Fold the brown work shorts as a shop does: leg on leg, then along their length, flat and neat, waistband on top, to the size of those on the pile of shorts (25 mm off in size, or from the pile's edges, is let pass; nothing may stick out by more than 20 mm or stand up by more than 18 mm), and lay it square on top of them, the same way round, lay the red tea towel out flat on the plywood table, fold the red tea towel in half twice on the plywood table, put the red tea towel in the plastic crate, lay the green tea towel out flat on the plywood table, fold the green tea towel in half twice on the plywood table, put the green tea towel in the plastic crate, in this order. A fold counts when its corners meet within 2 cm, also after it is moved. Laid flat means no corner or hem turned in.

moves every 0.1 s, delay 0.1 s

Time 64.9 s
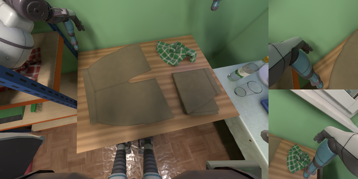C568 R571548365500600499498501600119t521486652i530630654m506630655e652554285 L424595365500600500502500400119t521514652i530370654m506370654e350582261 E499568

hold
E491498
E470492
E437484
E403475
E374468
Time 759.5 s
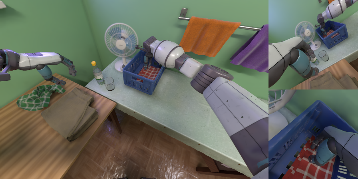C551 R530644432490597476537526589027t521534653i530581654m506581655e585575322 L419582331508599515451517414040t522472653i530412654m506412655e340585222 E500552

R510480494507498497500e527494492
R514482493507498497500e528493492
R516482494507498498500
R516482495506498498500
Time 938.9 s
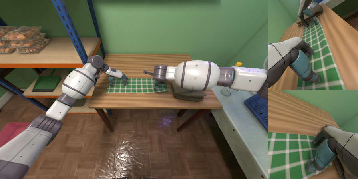C551 R551648379500600500557500582082t521506653i530608654m506610654e631559303 L469648380501600501402501478084t521494653i530390655m506390655e394618281 E500552

R501506500
R501506500 Li499500500m500500499
Rm500498501
Lt500499500i499504501m500501500
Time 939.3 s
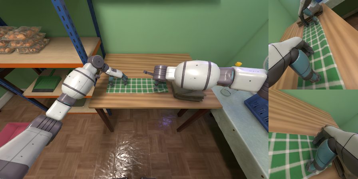C551 R551648379500600501557499582082t521506653i530608655m506609654e631559303 L469648380501600501402501478084t521494654i530389654m506390654e393618281 E500552

L500505500499500499500t500493500i500507500m500503500
Lt501487500i500511500m500505500
Lt501485500i500511500m500505500
L500505501t501488500m500505500
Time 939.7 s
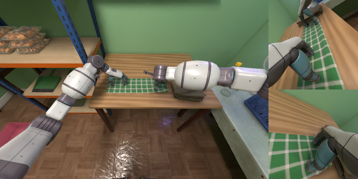C551 R551648379501600501557499582082t521506653i530608655m506609654e631559303 L469648380501600500402501478075t521490654i530398655m506392654e394618281 E500552

R500506501 L500506500500499499500t501494500m500505500
R499506505499498500500 L499506498500497499500m500505500
R498506510499495500500 L498506496500495499500t501498500
R496506516499492500500 L496506493500492499500m500504500
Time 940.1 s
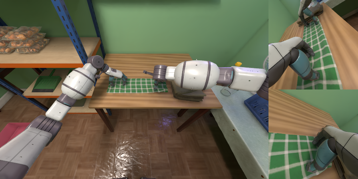C551 R550648380501600500555499583081t521505653i530608655m506607654e631560303 L468648380501600501403501476067t519485654i530401655m506395655e393618281 E500552

R494505520500490501500 L495506490500490499500m500504500
R493505521500489501500i500499500 L495506489500489499500m500504500
R493505522500489501500 L496506490500489499500t503501500
R493505522500489501500 L497506490499489499500t503501500i500501500m500504500
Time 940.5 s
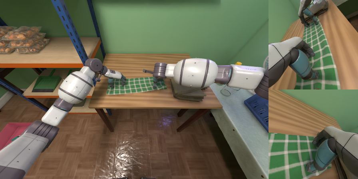C551 R548648387501600500543499590080t521505653i530607654m506605654e630559304 L467648376501600501407501463063t518483653i530401655m506398655e390621275 E500552

R492505522500489501500t501503500m500501500 L497506490499489499500
R491505521500489501500 L498506489500488499500
R490505521500489500500 L498506489500488499500i500501500
R490505521500489500500 L498506490500489499500t503501500
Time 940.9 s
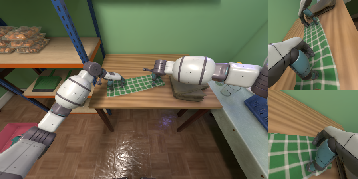C551 R544648396500600501529499596079t521506653i529606654m506605654e627559306 L466648372501600502414501449062t518483653i530402655m506399655e388623269 E500552

R489505521500489501500m500501501 L499506491500489500500
R488505521500489501500t500503500 L500506491500489500500i500501500m500503500
R489505519500490500500i501500500 L501506491499489499500
R491505515499492500500t500503500 L501506492499492499500
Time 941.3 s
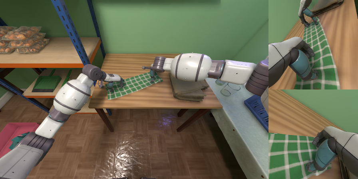C551 R540648404500600501515499599078t521506653i529605654m505604654e624559309 L466648369501600502422502437061t519483653i530403655m506399655e387626263 E500552

R494505510499494501500i500499500m500501500 L501506495499494499500t503500501
R497506506 L500506497
Rt500502500 L500506498500499500500m500503500
Rt500503500m500501501 Li500501500
